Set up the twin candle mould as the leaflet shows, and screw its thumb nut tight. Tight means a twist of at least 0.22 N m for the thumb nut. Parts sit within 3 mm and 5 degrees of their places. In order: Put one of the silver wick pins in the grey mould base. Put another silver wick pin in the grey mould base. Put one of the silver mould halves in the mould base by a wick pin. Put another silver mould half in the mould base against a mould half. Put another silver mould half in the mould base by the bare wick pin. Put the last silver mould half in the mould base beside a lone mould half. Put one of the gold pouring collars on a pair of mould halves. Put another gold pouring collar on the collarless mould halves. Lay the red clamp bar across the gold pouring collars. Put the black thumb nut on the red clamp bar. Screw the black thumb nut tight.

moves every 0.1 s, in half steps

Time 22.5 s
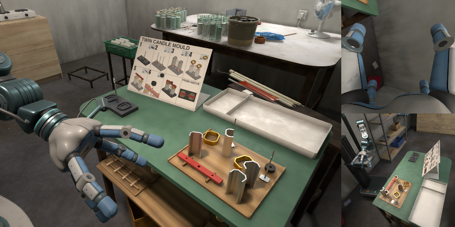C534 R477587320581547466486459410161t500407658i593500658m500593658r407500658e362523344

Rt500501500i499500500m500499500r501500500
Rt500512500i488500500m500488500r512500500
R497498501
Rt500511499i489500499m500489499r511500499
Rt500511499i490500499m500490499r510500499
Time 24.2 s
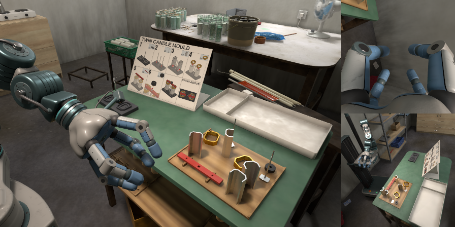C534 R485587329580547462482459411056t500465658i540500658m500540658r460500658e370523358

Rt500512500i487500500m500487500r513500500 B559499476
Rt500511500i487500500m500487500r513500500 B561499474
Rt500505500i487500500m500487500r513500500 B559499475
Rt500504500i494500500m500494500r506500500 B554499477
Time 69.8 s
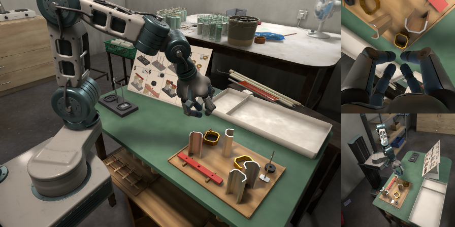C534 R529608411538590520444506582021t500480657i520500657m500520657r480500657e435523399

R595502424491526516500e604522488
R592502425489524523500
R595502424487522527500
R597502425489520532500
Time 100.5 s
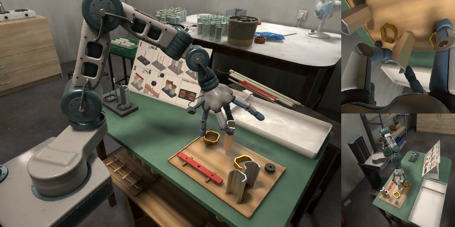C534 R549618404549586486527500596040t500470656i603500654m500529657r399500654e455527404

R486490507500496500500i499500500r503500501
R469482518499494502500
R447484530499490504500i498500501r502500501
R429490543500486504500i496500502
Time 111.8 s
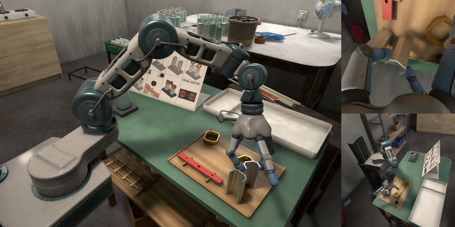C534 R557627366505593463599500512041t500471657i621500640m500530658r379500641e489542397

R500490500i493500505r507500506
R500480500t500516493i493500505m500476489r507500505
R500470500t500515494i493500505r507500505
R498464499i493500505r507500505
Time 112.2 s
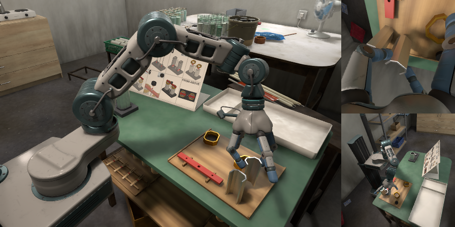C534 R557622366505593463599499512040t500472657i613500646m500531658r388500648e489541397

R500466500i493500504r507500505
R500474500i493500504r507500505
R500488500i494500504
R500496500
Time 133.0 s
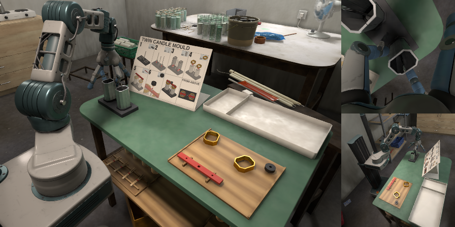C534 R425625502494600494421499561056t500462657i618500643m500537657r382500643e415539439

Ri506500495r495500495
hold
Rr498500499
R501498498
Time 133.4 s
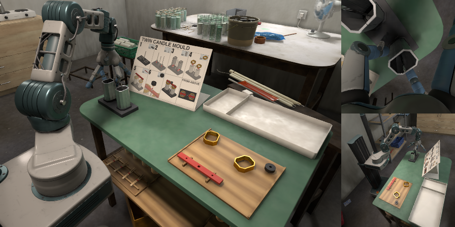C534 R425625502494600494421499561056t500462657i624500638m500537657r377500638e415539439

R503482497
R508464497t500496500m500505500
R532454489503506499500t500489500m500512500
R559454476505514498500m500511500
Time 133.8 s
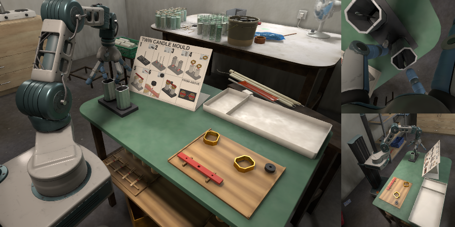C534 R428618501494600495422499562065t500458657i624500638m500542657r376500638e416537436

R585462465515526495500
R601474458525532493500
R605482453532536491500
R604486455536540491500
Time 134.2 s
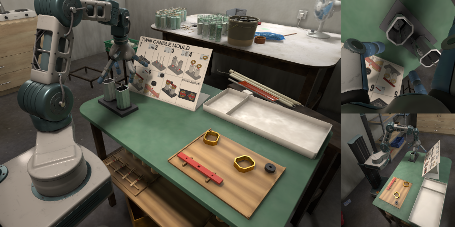C534 R448612493499599512437490577079t500451657i624500638m500549657r376500638e419529423

R601490456539542490500
R599490458539542490500
R599490456534542490500
R602490455531544493500
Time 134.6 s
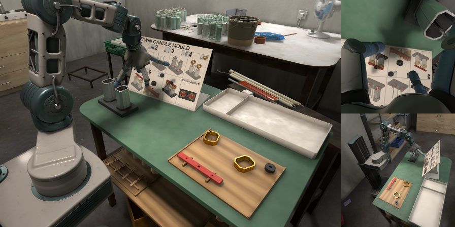C534 R470610485513592537461471587079t500451657i624500638m500549657r376500638e418525410

R602490450524546499500
R600488443517548505500
R596488437512550509500
R592490431507550509500
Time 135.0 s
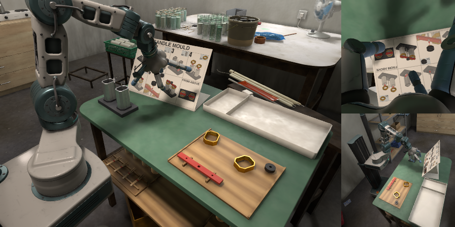C534 R492608473526587543494457590079t500451657i624500638m500549657r376500638e422524406

R588490425506548511500
R584488419506548511500
R580488413506550513500
R576488412503550514500e529508497
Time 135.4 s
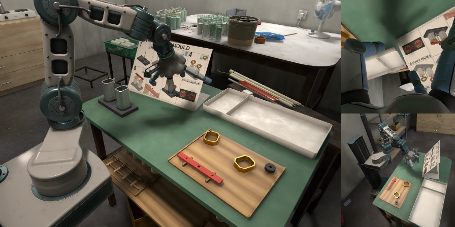C534 R510605456532588536530454584079t500451657i624500638m500549657r376500638e428524404

R577488415498548516500
R575490416491546522500
R578498417487544527500
R578508419486542531500
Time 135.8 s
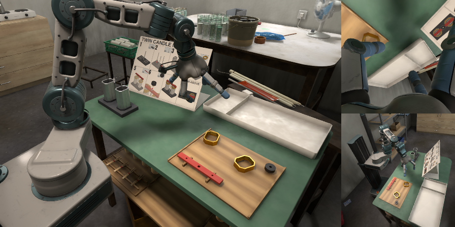C534 R526604438528594521563466569079t500451657i624500638m500549657r376500638e441526404

R568530428485542533500
R559558438485540533500
R543588457486538529500
R525604475488534525500
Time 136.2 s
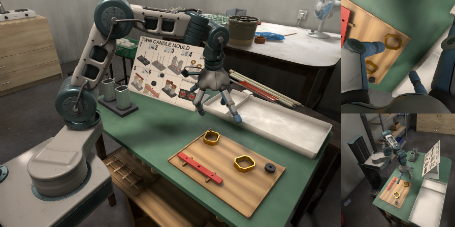C534 R538615424508600505587490549079t500451657i624500638m500549657r376500638e464533406

R511600489491528516500
R503584497494522509500
R500562500497514503500
R499542502
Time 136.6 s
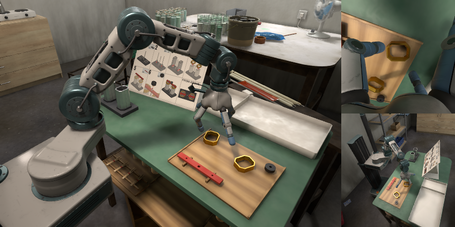C534 R539633423499600500594501534079t500451657i624500638m500549657r376500638e474540408

R498524499
R498508499501500498500
hold
hold
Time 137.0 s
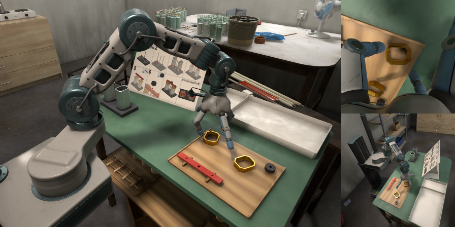C534 R539636423500600500594500533079t500451657i624500638m500549657r376500638e475541409

hold
R500510500
R502524501
R502534501
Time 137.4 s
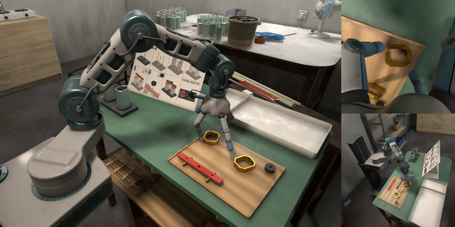C534 R539640423500600500594500534079t500451657i624500638m500549657r376500638e476542409

R500536500
R498530499
R500522500
R500512500
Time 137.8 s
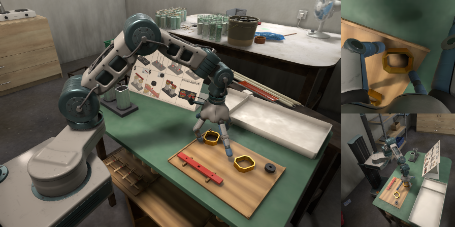C534 R539645423500600500594500534079t500451657i624500638m500549657r376500638e478544409

hold
hold
Rt500504500m500495500
hold
Rt500504500m500495500
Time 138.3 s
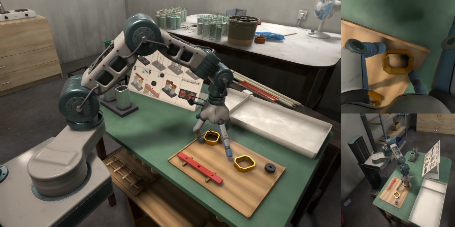C534 R539646423500600500594500534073t500454657i624500638m500546657r376500638e478544409

Rt500504500m500495500
Rt500504500m500495500
Rt500504500m500495500
Rt500504500m500499500
Rt500501500m500496499
Rt500504499i498500502m500491498r502500502
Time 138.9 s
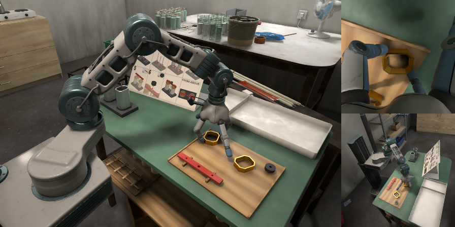C534 R539645423500600500594500534064t500458657i624500638m500542658r376500638e478544409

Rt500507498i494500505m500486496r506500506
R500498500i493500506r507500506
R500490500t500508498i493500506m500486496r508500506
R500480500i493500505r507500506
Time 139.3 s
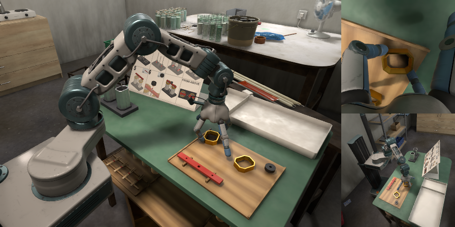C534 R539644423500600500594500534062t500459657i617500645m500540657r384500645e478544409

R500468500i493500505r507500505e487494499
R500462500i493500505r507500505
R500466500i493500505r506500504
R501474498i493500505r506500504
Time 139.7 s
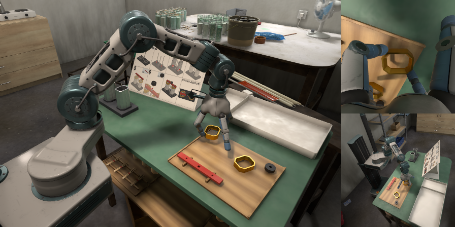C534 R539638423500600500594500534062t500459657i608500651m500540657r392500650e475542409

R501486498
Ri499500500
Ri503500498
hold
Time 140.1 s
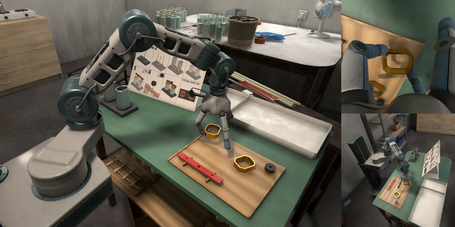C534 R539637423500600500594500534062t500459657i607500651m500540657r395500653e475541409

Ri498500501
R494492504i498500501
R482478512500502500500
R463468524500504500500i498500501
R443466535500504500500
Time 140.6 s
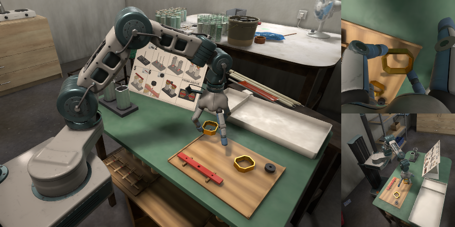C534 R535633425500600500595500532062t500459657i605500653m500540657r395500653e471539410

R426466546499504502500i497500501
R412462553499506502500
R403460558500508500500i497500501
R400462561500510500500i495500502
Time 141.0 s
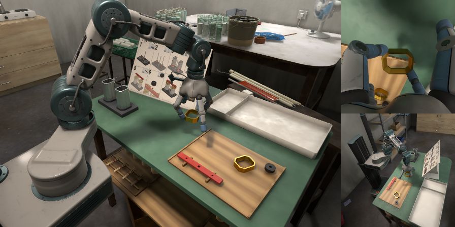C534 R518625436500600500596500528062t500459657i602500654m500540657r395500653e455533412

R400462561499510502500
R403462560499510502500
R403462560499510502500
R401464560499510502500
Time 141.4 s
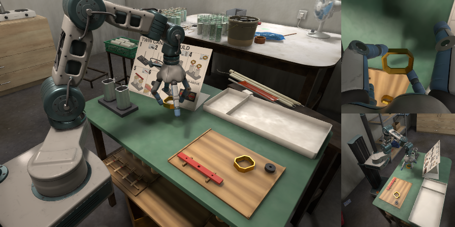C534 R497618449500600500598500520062t500459657i598500655m500540657r395500653e438528414

R402464562499508502500
R403462560500508500500e436496503
R403462560500510500500
R401462560499510502500
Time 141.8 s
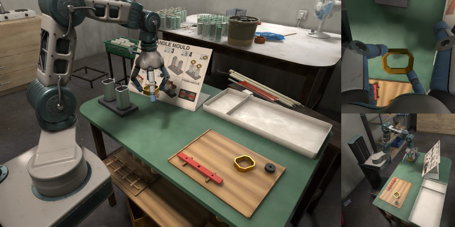C534 R475610462501600499599500513062t500459657i598500655m500540657r395500653e425527414

R402464562501510503500
R402466562502508501500
R401478560500506500500
R405500559499506502500
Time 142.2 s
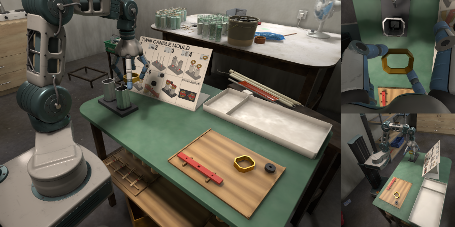C534 R454603475500600499600500507062t500459657i598500655m500540657r395500653e416526415

R428526546499506502500
R457550526502504501500
R483554510502502501500
R497544501
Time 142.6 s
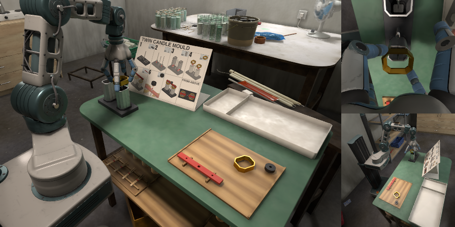C534 R443612481500600499600500503062t500459657i598500655m500540657r395500653e413528419

R502528501
hold
R501500498
hold
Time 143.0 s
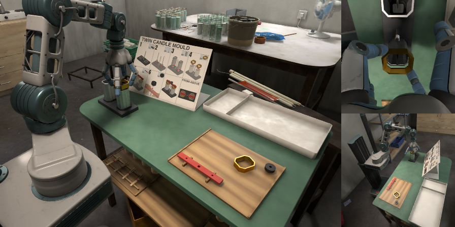C534 R443616481500600499600500503062t500459657i598500655m500540657r395500653e414529420

hold
hold
R500504500
R501508498500502500500
R501510498
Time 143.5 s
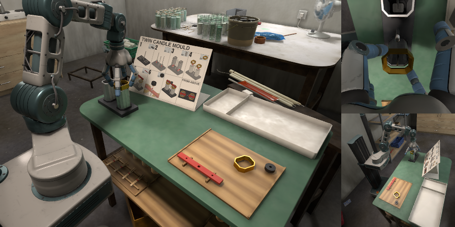C534 R444617481500600499600500503062t500459657i598500655m500540657r395500653e414529420

R500510500
R500510500
R500512500
R500510500
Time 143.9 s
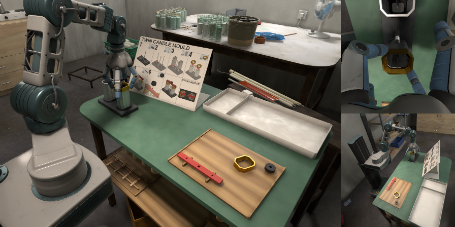C534 R444619481500600499600500502062t500459657i598500655m500540657r395500653e414529421

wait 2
R500502500t500506499m500492498
Rt500501500m500498500
Rt500498500m500502500
Rt500496500m500504500
Rt500494500i503500498m500507500r498500498
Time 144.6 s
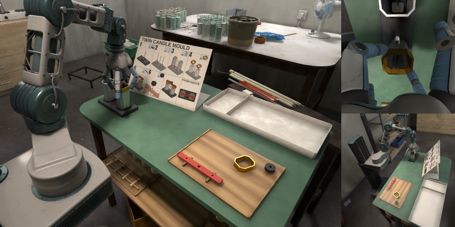C534 R443620481500600499600500502067t500457657i598500655m500542658r395500653e414529421

Rt500495500i515500492r490500493
Ri518500489r486500490
Rt500499500i515500490r487500490
Ri512500491r490500492
